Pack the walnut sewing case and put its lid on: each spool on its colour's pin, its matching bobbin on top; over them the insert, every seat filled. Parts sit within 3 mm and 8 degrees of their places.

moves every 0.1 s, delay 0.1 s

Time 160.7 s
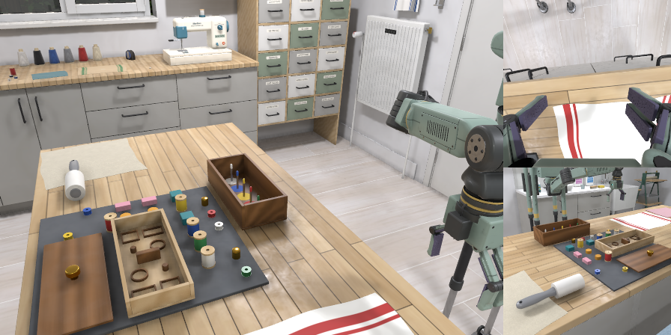C527 R591619380500600500530500404120e594575469

hold
R500497500
R500493500
R500490500
R500491500
R500493500
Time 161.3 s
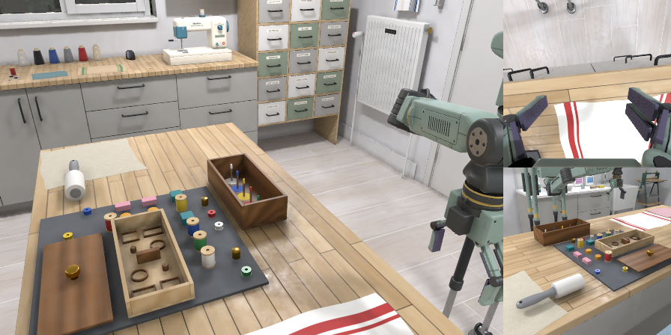C527 R591616380500600500530500404120e595574469

hold
hold
hold
B502499500
B508495501
B515490503
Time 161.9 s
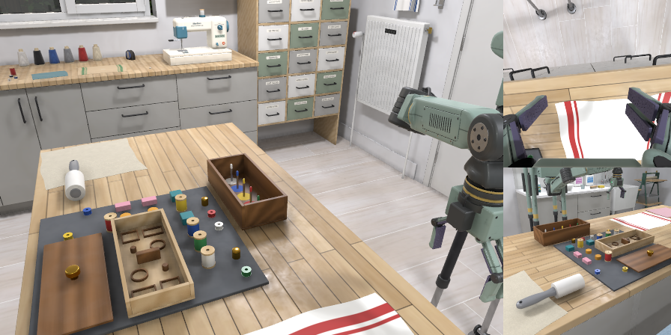C527 R591615380500600500530500405120e595573468

B523485504
B531481505
B537477506
B543473507
B548470508
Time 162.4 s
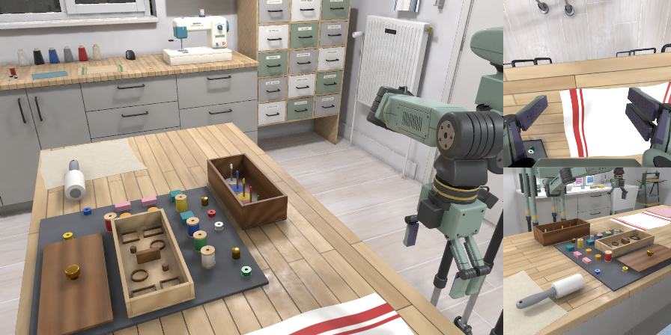C527 R578615382500600500531500405120e580573470

B552468509
B555466509
B558465510
B559464510
B559463510
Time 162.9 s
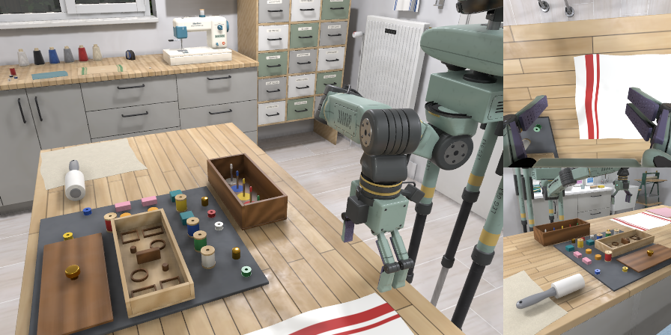C527 R549615385500600500534500406120e549573474

B559463510
B555466509
B552468508
B549470508
B546471508
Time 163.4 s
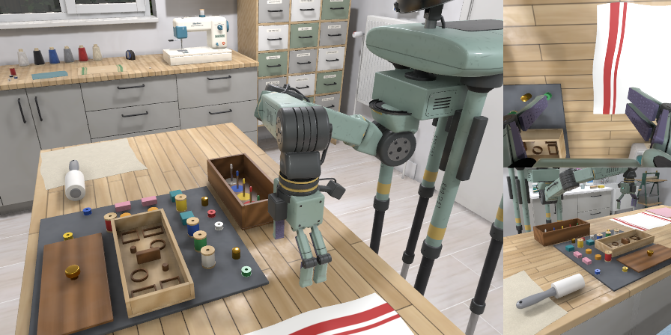C527 R518615388500600500538500407120e514573476

B539475507
B533479505
B527484504
B519489503
B512493502
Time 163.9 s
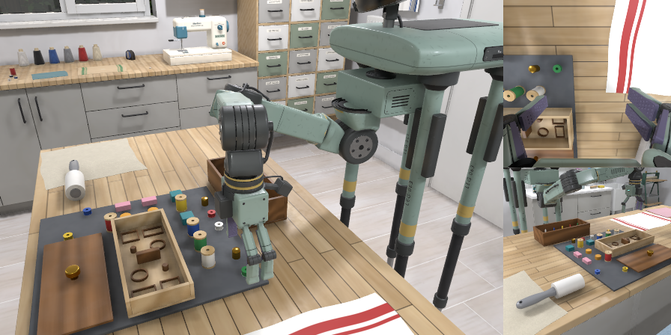C527 R498615389500600500540500408120e492573477

hold
hold
hold
hold
hold
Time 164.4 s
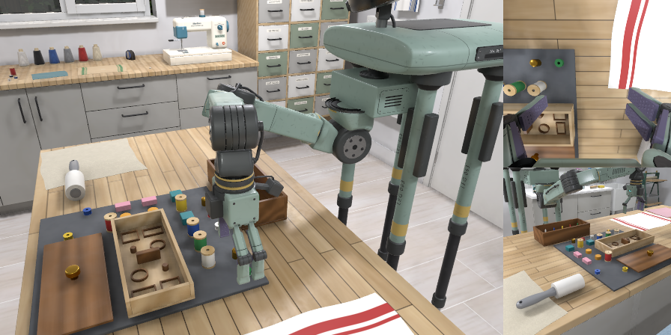C527 R495615389500600500540500408120e489573477

R498500504500503500460
R495500510500506500460
R491500518500510500460
R488501524500513500460
R485501528500516500460
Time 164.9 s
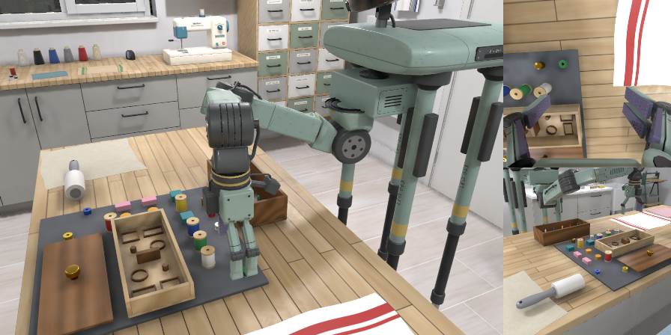C527 R493615392500600500534500406114e487573481

R484500530500518500460
R483500532500519500460
R483501532500518500460
R483501532501518499468
R484500531501518499500
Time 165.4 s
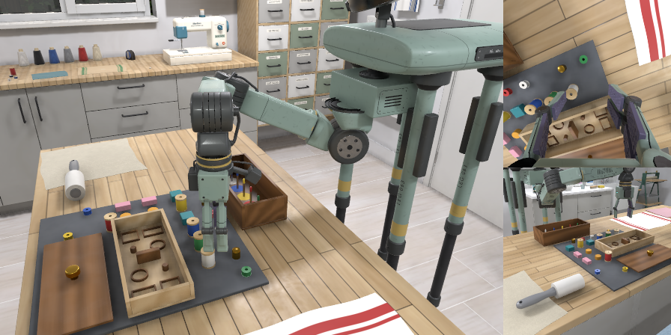C527 R483615410499600499499499400065e484571499

R484501532501519500500
R484501531500518500500
R485501528500516500500
R486500525500515500500
R491500516501510500500
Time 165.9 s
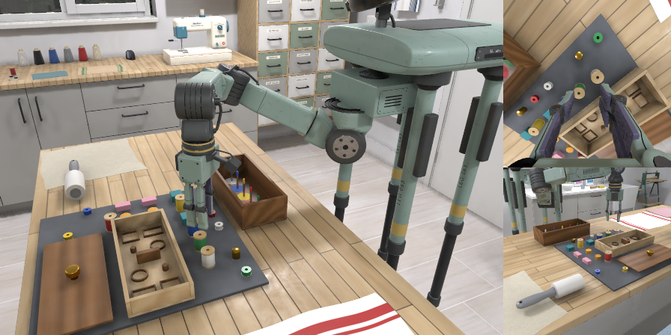C527 R474616426500600499465499406042e485570515

R495500510501506500500
hold
R499500501
R500500500
hold
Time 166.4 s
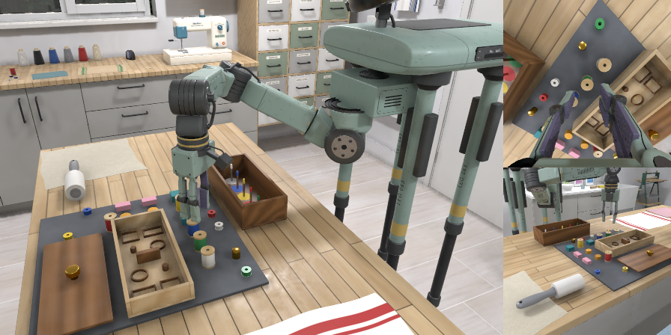C527 R471616432500600500456500410042e486569520

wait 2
R500507500
R500515500
R500523500
R500529500
R500531500e496510503
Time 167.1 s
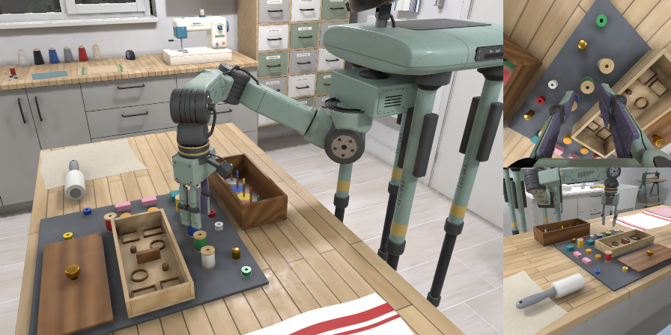C527 R472622432500600500456500410042e484572520

R500528500
R501521500
R500515500
R500508500
hold
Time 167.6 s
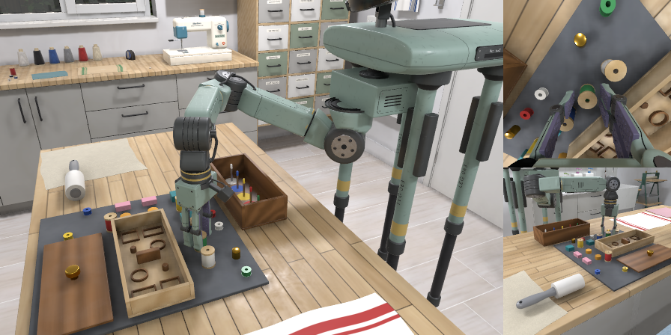C527 R472635431500600500456500410042e483577521

hold
hold
R500500500500500500479
hold
hold
hold
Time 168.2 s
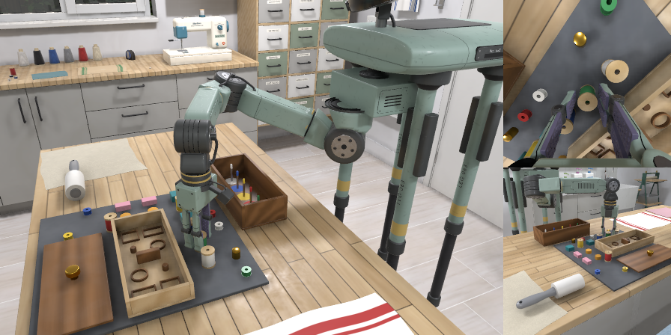C527 R472636431500600500456500410034e482577521

hold
hold
hold
R500500500500500500504
hold
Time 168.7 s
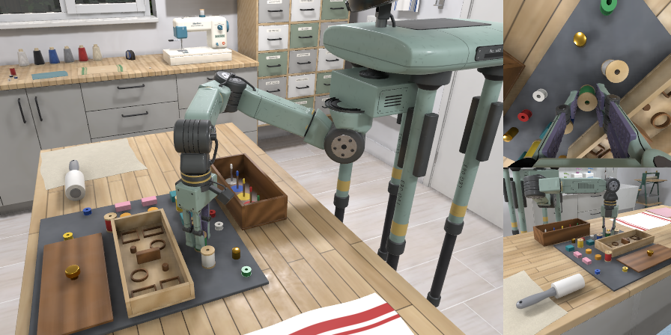C527 R472636431500600500456500410028e482577521

hold
hold
hold
R500492501
R502484503500502500500
R508477509500505500500e505492508
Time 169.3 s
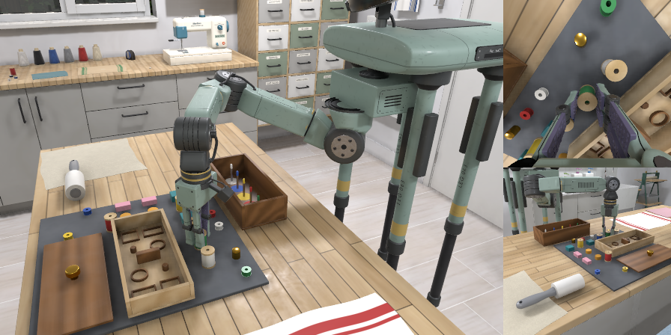C527 R472633432500600500456500410028e483577521

R515472515500509500500e504498514
R521470522500512500500e507494520
R526471528500515499500
R528475530501517499500
R528480530501517499500e513493527
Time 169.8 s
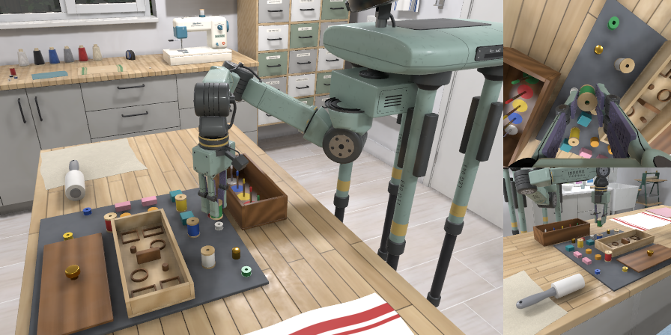C527 R482619443499600499438499422028e487572531

R529486530501517499500e510502528
R529492531500517499500e512502528
R528495530500517499500
R528499530501517499500
R525504527501515499500
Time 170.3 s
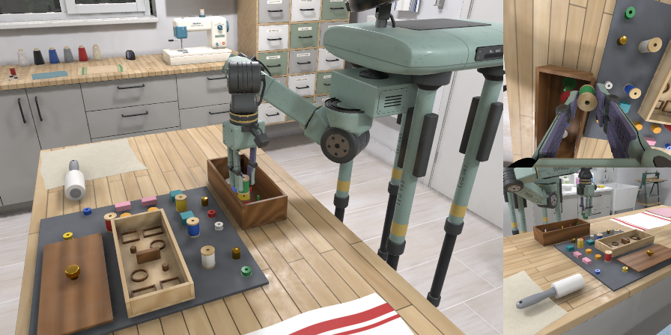C527 R497613459499600499416499446028e495570547

R521509522500513499500
R514512514500508499500
R506513506500504499500
R501509501
hold
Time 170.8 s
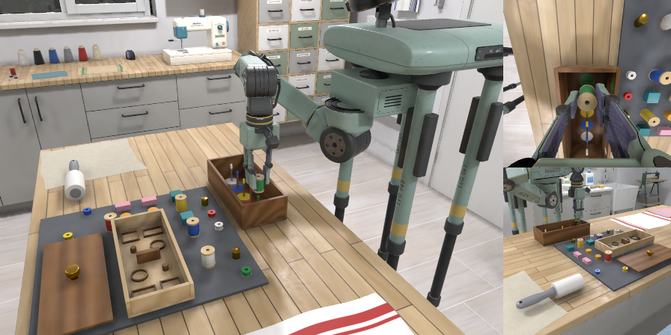C527 R505618468500600500408500460028e501570557

hold
hold
R500500500
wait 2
R500501500
R500504499
R500505499
R500505499
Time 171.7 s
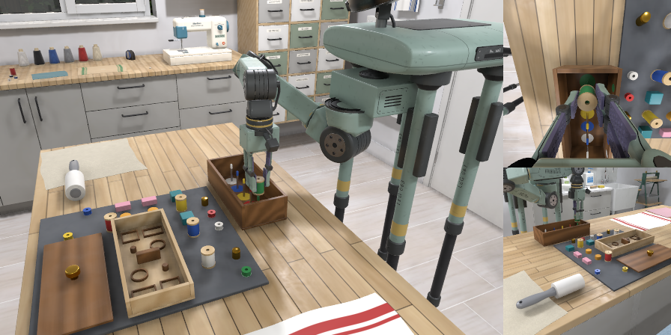C527 R505620467500600500408500460028e501570557

R500503499
hold
R500502500
R500504500
R500505500
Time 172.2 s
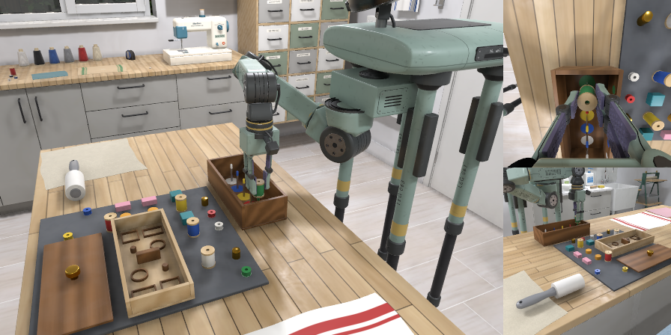C527 R505621467500600500408500460028e501571557

R500504500
R500502500
hold
hold
R500508500
R500517500
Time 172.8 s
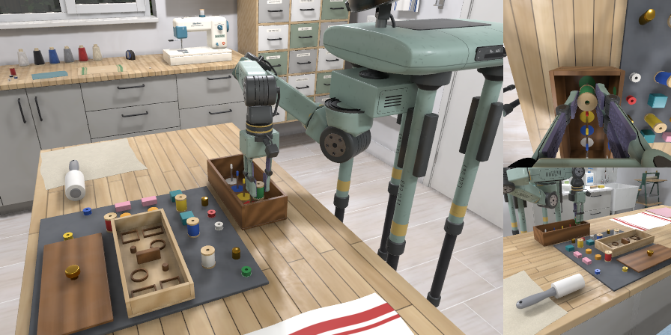C527 R505623467500600500408500460028e500571557

R500524500
R500525500
R500521500
R500515500
R500508500
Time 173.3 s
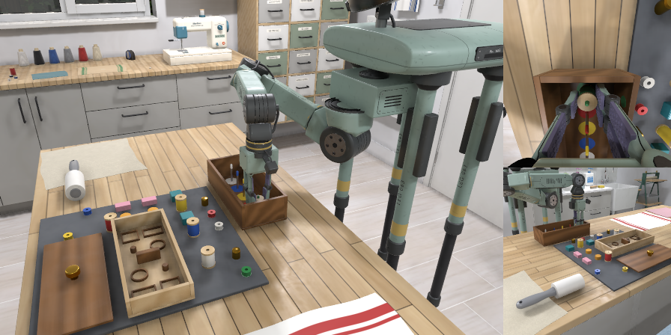C527 R505634467500600500408500460028e498575557

hold
hold
R500501500500500500512
hold
hold
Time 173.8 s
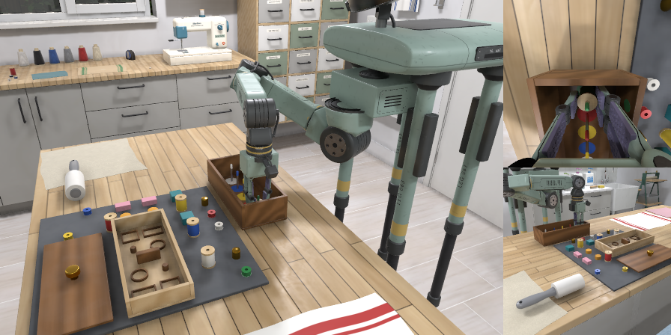C527 R505636467500600500408500460029e498576557

hold
hold
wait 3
R500492500
R500482500
R498471500
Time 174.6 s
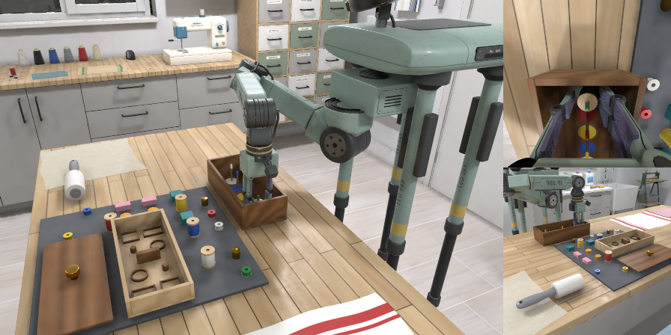C527 R505635467500600500408500460040e498576557

R494466501
R482468502
R469476504
R458488505
R452500506
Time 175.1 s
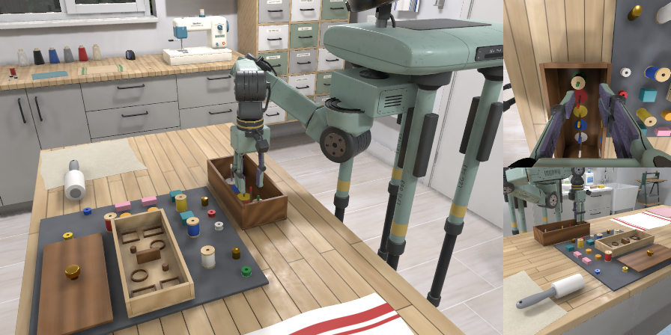C527 R497619468500600499408500460040e500572558

R449505506
R449505506
R450505506
R450506506
R454507505
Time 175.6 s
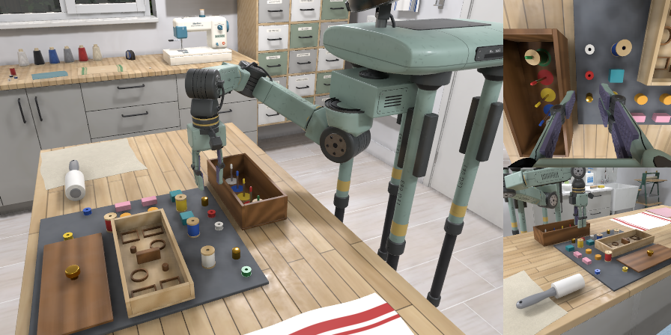C527 R474620471501600499408501460040e496577556

R461508504501499501500
R474511503
R489513501
R497509500
hold
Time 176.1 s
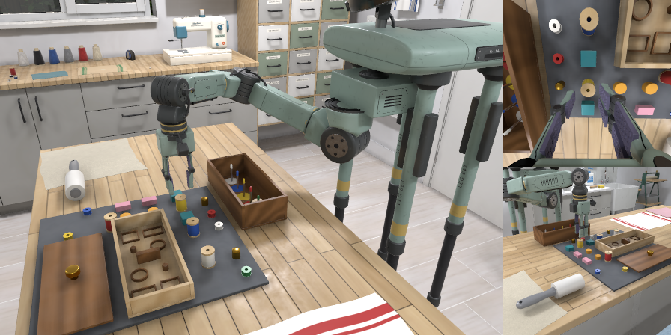C527 R454624473501600500409501460040e493581552

hold
R500500500
hold
hold
R500505500500500500503
R500512500
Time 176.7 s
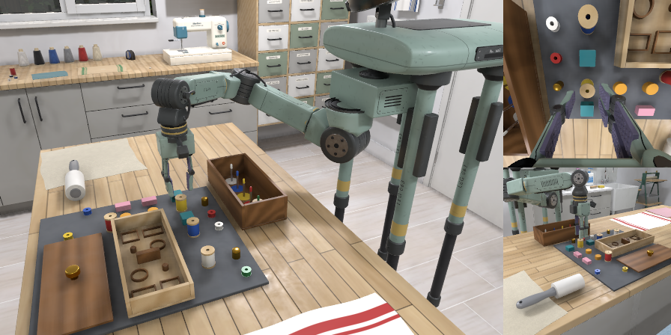C527 R453626473500600500409500460040e493582552

R500517500
R500519500
R500517500
R500512499
R500506500
